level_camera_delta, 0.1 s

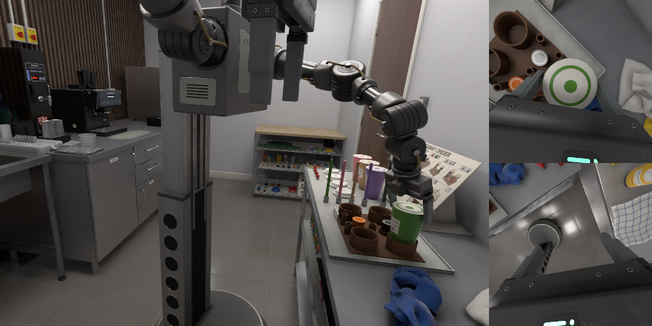R 39 3 320, 0 100 0, -40 0 -92, 110. L 498 320 714, 35 93 14, 37 0 -93, 98. Base. Camera 463, 1 27 96, 100 -5 0

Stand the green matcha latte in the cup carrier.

R500500500 L500501500500500500502 B500500500
